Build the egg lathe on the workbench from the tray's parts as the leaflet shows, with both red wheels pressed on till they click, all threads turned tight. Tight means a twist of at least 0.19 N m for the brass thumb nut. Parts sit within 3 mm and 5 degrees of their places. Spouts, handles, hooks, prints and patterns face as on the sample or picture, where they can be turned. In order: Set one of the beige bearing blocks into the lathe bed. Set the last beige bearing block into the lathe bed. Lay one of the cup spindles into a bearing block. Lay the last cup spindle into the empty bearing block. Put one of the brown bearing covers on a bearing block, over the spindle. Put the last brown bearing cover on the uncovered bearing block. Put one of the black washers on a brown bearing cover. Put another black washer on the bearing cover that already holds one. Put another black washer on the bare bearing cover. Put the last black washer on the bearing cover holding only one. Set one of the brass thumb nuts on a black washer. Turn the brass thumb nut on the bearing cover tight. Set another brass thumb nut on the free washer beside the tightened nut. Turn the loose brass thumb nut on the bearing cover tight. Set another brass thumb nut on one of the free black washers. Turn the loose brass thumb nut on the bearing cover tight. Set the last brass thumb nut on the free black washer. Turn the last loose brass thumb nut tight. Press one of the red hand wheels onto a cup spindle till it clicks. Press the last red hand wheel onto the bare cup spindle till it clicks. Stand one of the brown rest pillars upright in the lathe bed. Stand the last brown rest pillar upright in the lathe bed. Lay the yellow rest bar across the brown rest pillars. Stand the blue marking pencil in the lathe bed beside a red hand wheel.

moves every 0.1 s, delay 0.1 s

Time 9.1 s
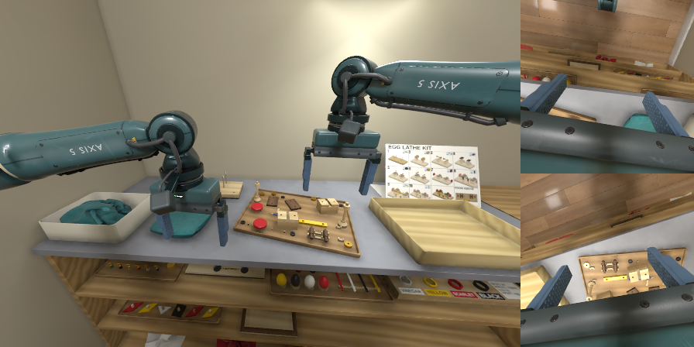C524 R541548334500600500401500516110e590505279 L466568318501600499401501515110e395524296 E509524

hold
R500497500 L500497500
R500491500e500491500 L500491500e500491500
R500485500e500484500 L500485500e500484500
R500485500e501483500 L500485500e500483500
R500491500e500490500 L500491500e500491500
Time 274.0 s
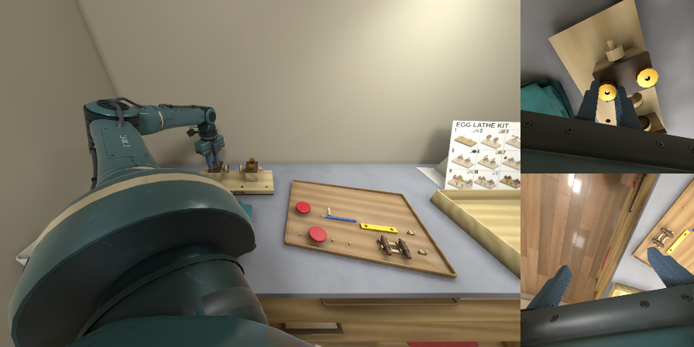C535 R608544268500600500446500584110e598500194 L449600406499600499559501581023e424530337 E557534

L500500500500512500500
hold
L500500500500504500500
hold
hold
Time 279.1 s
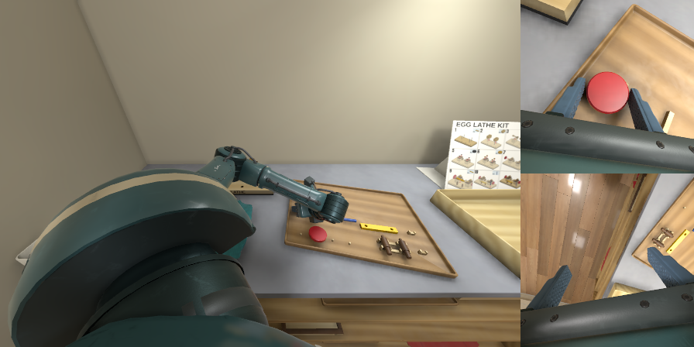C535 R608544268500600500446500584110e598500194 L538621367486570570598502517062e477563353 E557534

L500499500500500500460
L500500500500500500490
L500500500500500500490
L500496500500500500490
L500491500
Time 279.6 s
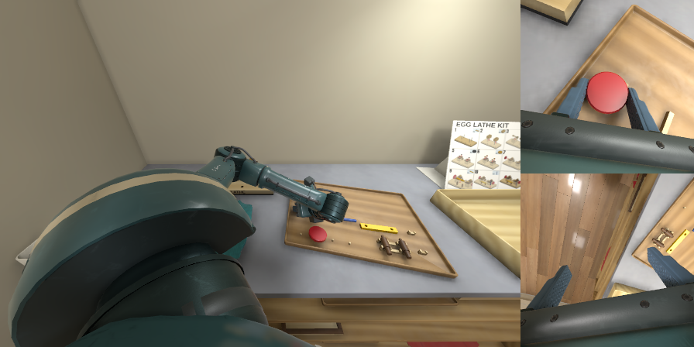C535 R608544268500600500446500584110e598500194 L538621367486570570598502517054e477563353 E557534

L500485500
L500480500
L501479500
L500483500
L500490500
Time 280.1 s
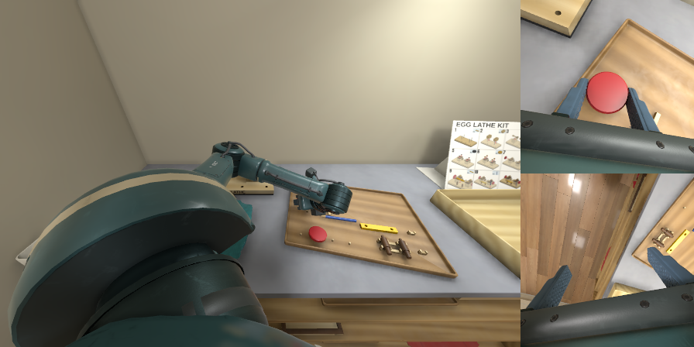C535 R608544268500600500446500584110e598500194 L538612367486571570598502517054e476561354 E557534

hold
hold
hold
L500489500
L497477501
L487467505500500499500
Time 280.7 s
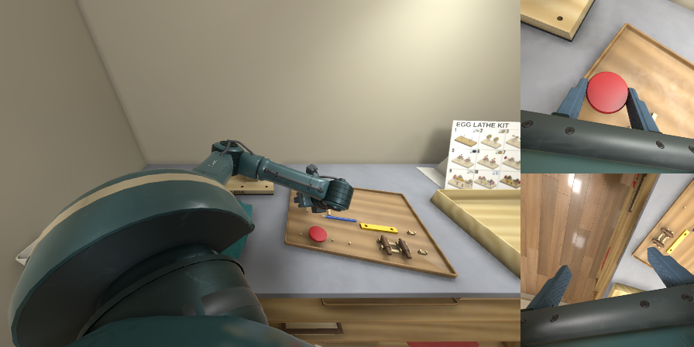C535 R608544268500600500446500584110e598500194 L538609367486570570598502517054e476559354 E557534

L475464511500499497500
L463465516499497491500
L457468518499495485500
L454471519498494480500
L454473519497493476500
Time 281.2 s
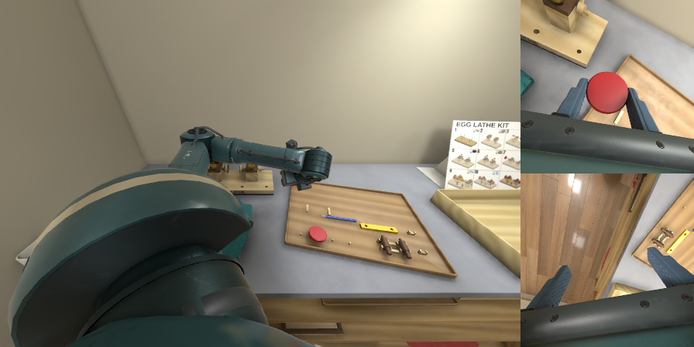C535 R608544268500600500446500584110e598500194 L523591373493572569597490521054e455550353 E557534

L454475519496492474500
L453476520494491474500e428478451
L452479520493491475500e436486445
L451484521492492475500e446493442
L449489521491492476500e458499445
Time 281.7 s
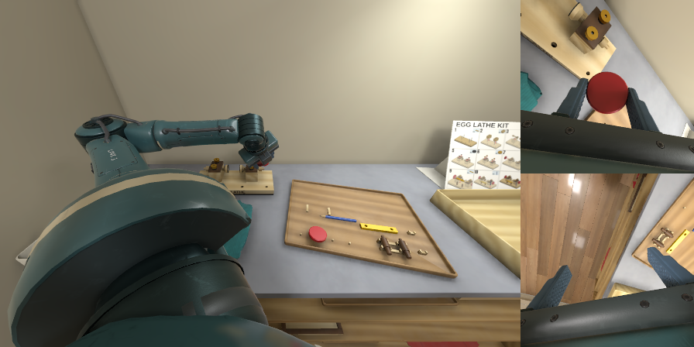C534 R608544268500600500446500584110e598500194 L499578383517576563579451537054e417538332 E557534

L448493521490491476500e469504451
L449499521489491476500e478511460
L450504521488492477500
L450509520486493478500
L450514519485493478500
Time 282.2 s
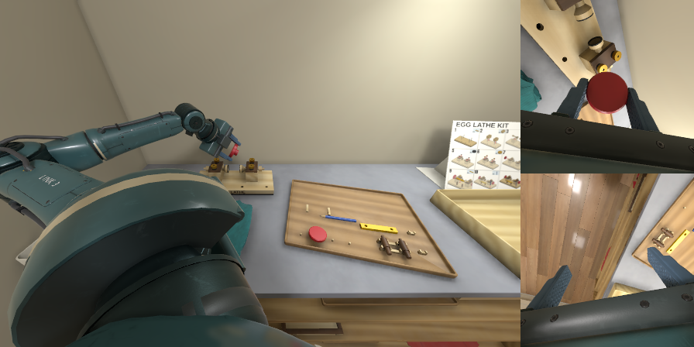C534 R608544268500600500446500584110e598500194 L472576394542574553545433559054e401541308 E557534

L452519518484493479500
L453522518483493480500e505527507
L454524518483493481500e509524516
L454526518484494483500e512517523
L456528518489496489500e514510526
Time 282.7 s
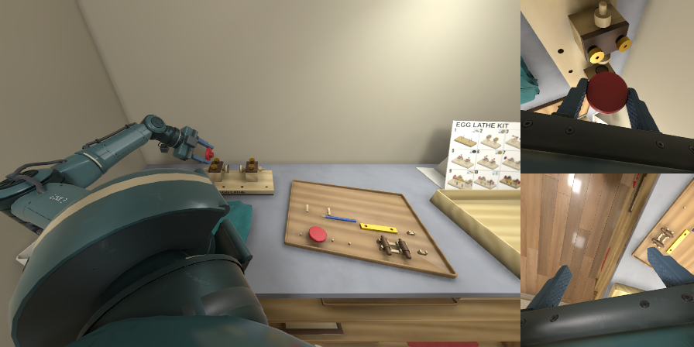C535 R608544268500600500446500584110e598500194 L447586403564566538510443582054e402554308 E557534

L458529519493498494500
L467531517
L478534514499499500500
L493530509
L507522504
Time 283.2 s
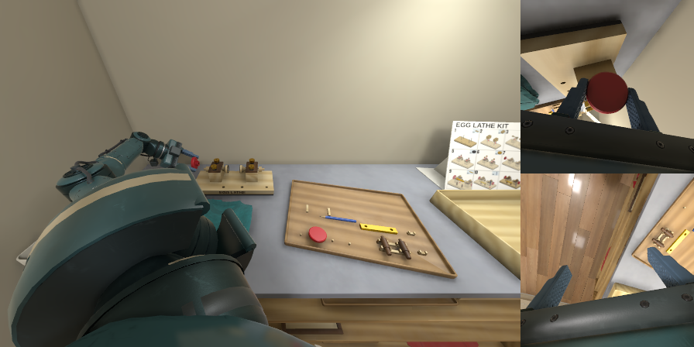C535 R608544268500600500446500584110e598500194 L428602412571562533501452588054e411559323 E557534

L510513501
hold
hold
hold
hold
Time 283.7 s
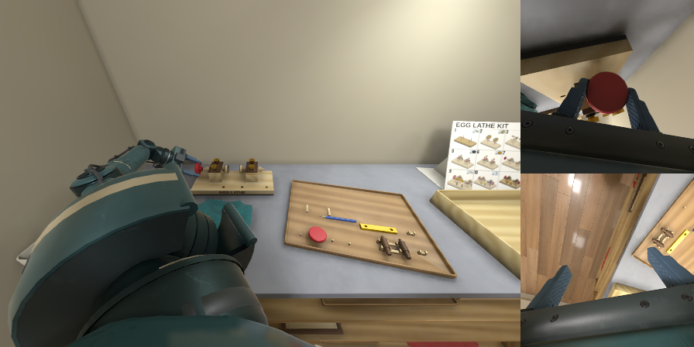C535 R608544268500600500446500584110e598500194 L431608413570563533501452588054e413562324 E557534

L501500500
L504500500
L505500500
L505500500
L506500499
L506500499
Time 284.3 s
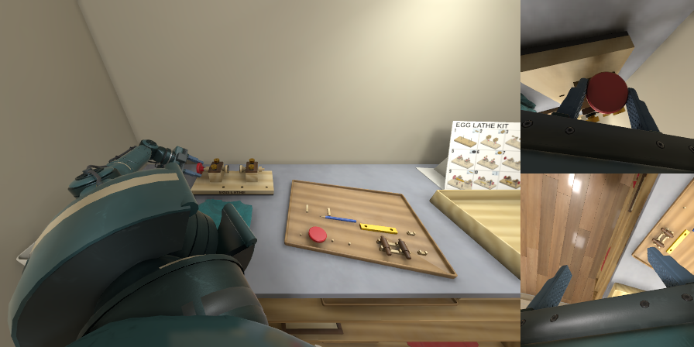C535 R608544268500600500446500584110e598500194 L433608413570563533501452588054e412562323 E557534

L506500500
L506500500
L506500500
L505500500
L504500500
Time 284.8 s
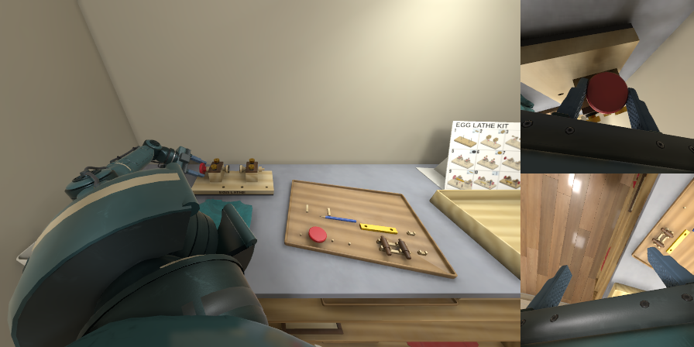C535 R608544268500600500446500584110e598500194 L436608413570563533501452588054e412562322 E557534

hold
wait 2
L504499500
L505499500
L507499500
L508499500
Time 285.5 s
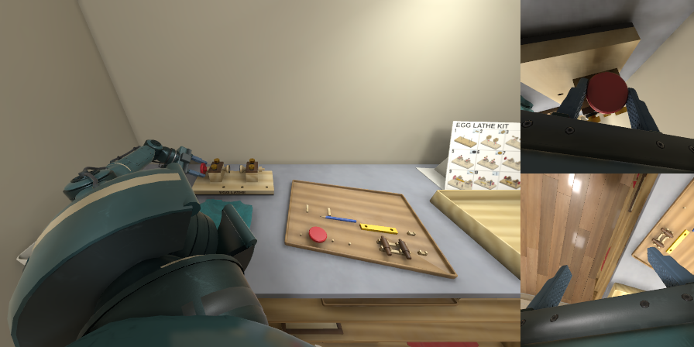C535 R608544268500600500446500584110e599500194 L437608413570563534501452588054e411562321 E557534

hold
hold
L509499500
L510500500
L511500500
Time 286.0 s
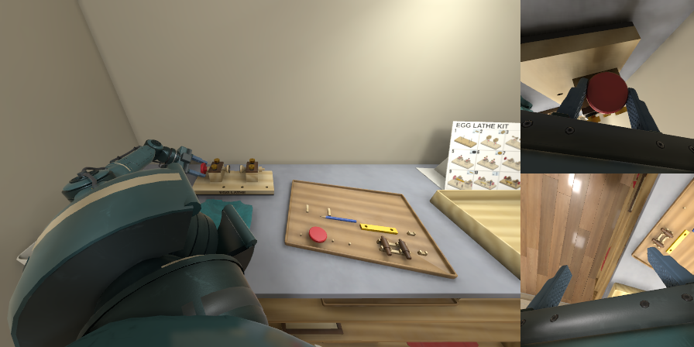C535 R608544268500600500446500584110e599500194 L437608413570563534500452588054e411562321 E557534

L512500500
hold
hold
L504500500
L497500499
